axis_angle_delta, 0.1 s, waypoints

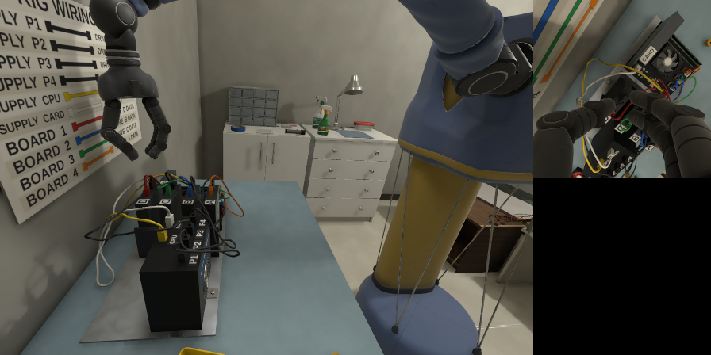R 237 -1143 1043, 0 5 -100, -61 79 4, 18, tips 0 -21 176, 15 20 178, -15 19 178. Base. Camera 787 -902 1231, -91 9 -41, 7 100 7

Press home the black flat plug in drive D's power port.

position: 1.0 1.9 4.5; rotation: -0.62 0.56 0.56 0.1; gripper: 5.6; thumb: 0.0 -2.1 0.0; index: 0.0 2.1 0.0; middle: 0.0 2.1 0.0
base: 0.0 0.0 -0.1
